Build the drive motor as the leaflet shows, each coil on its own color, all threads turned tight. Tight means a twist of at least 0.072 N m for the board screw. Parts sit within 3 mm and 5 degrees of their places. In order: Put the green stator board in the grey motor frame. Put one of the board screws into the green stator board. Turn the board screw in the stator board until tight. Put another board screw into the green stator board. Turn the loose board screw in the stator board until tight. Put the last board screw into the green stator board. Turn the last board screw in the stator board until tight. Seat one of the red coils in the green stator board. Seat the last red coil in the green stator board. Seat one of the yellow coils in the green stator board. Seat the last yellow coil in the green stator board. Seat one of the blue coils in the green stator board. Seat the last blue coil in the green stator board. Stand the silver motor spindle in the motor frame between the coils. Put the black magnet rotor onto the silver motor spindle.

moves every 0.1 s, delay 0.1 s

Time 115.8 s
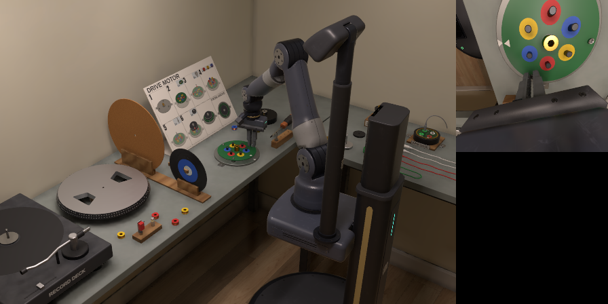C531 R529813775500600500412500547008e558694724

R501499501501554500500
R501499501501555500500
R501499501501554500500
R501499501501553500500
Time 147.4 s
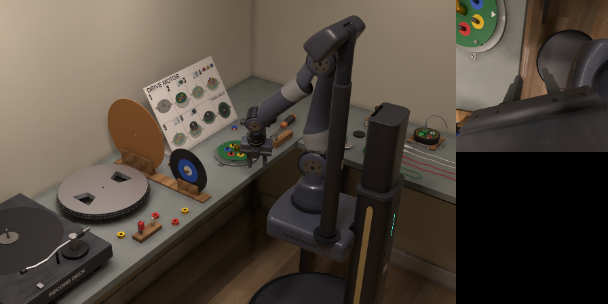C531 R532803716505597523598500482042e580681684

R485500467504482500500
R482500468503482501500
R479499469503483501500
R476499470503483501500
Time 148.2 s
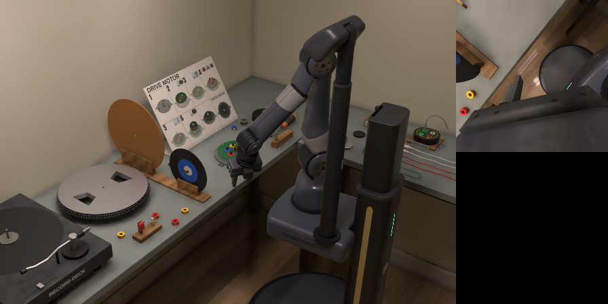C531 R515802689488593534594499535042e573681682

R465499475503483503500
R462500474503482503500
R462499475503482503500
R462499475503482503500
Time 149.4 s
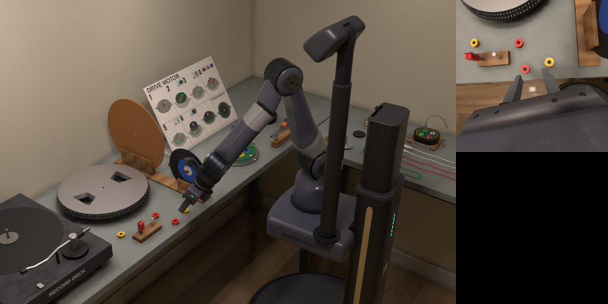C531 R469802656453585523544500590042e546690667

R499509500
R501504501
hold
hold
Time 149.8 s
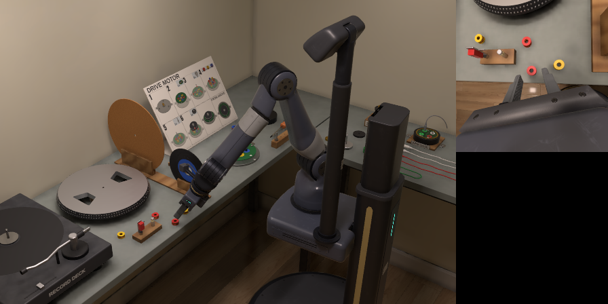C531 R465807654450584520537500593042e543692665

R498505501
R495512502
R492516503
R492516504
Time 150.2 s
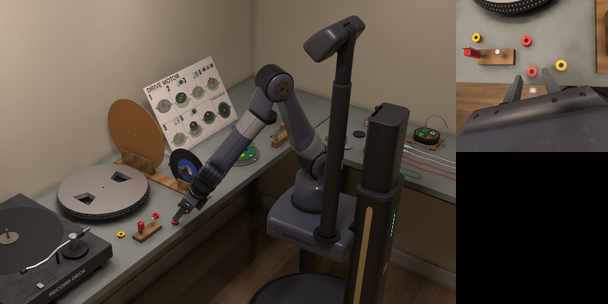C531 R463810654450584520537500593042e540693664

R493514503500500500500
R494511503
R497506502
hold
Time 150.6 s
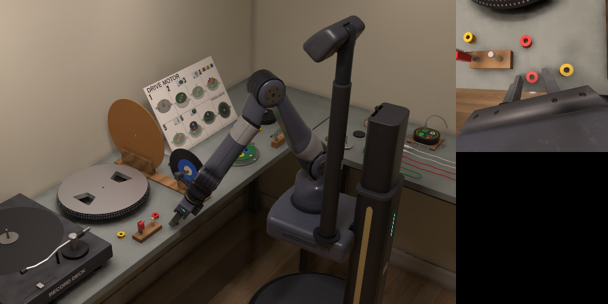C531 R460816655450585520538500593042e534697663

hold
R500499501500500500475
R500499501
hold
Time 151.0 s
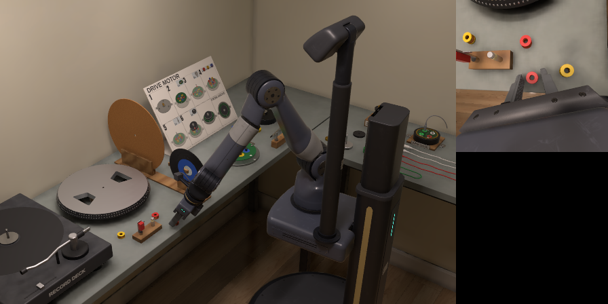C531 R460816655450585520538500593037e534697663

R501499500
hold
hold
R501499501500500500492
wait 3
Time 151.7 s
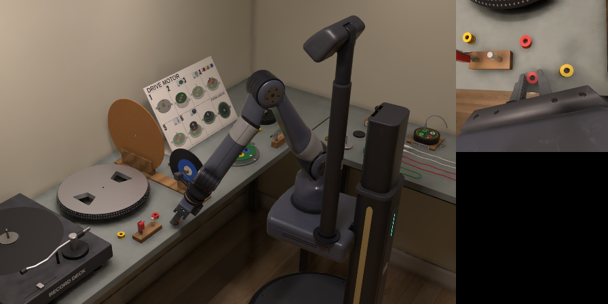C531 R460816655451585520538500593024e534697663

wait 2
R500493500
R501484500
R503470502
R506459505500501500500
R515455511500504500500
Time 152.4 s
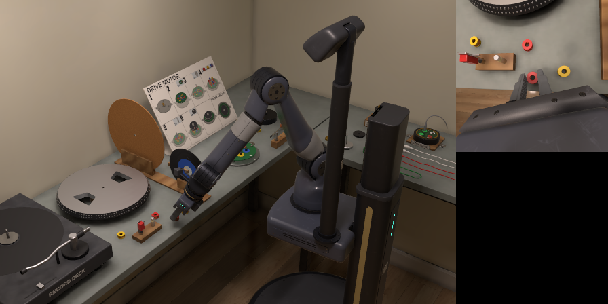C531 R460809655450585520538500593024e539694665

R525458518500507500500
R534470525500509500500
R541481530500510500500
R545491534500512500500
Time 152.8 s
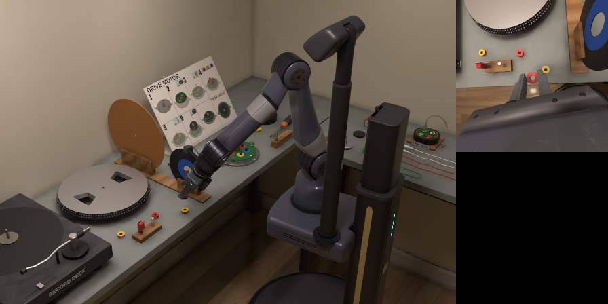C531 R468793661452584523544501590024e555685672

R547497535501513500500
R547500535501512499500
R547501535500512499500
R546501536500513500500
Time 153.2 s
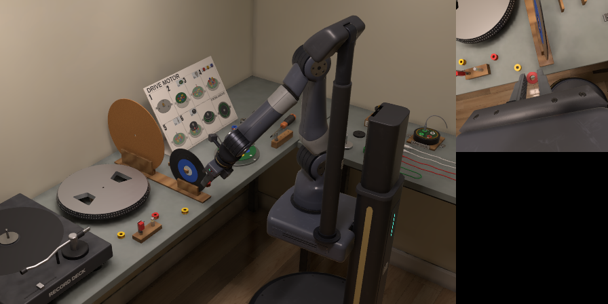C531 R489790676457584532560500580024e571682680

R544500537500513500500
R542500540501513500500
R539500544501514499500
R534500548500515499500
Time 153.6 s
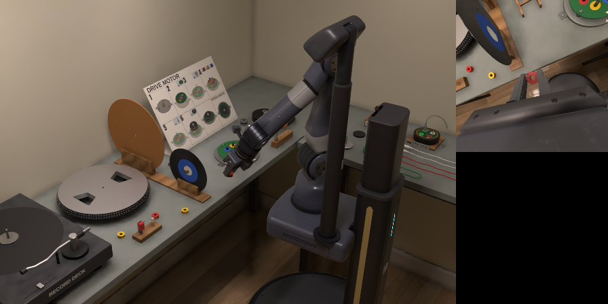C531 R508790692463584539574501568024e588681685

R528500550500515500500
R523500553501515500500
R518500555501515500500
R511500557501515499500
